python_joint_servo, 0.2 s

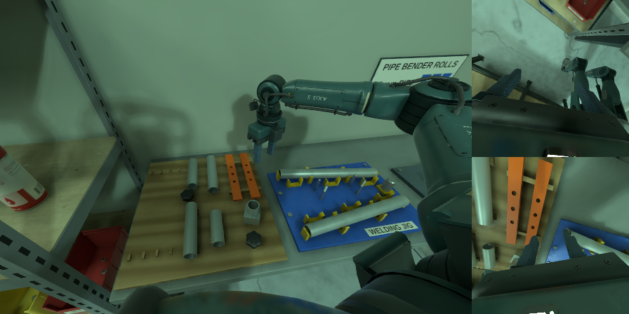R joints 97 55 -100 94 -86 86 24, 487 -302 116, 0 0 -100, 25 -97 0, 48. L joints 108 117 -88 139 -82 108 -152, 201 421 175, 0 1 -100, 8 -100 0, 110. Torso joints 372. Base. Head -24 40. Camera 107 -35 489, 70 -31 -64, -41 -91 0
right.servo_j([1.690, 0.964, -1.743, 1.646, -1.507, 1.497, 0.419])
right.gripper.move(0.048)
left.servo_j([1.886, 2.049, -1.541, 2.431, -1.431, 1.883, -2.658])
left.gripper.move(0.110)
torso.move(0.372)
base.move(0.000, 0.000, 0.000)
head.move(-0.417, 0.698)

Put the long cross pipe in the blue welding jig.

right.servo_j([1.677, 0.846, -1.731, 1.581, -1.499, 1.494, 0.639])
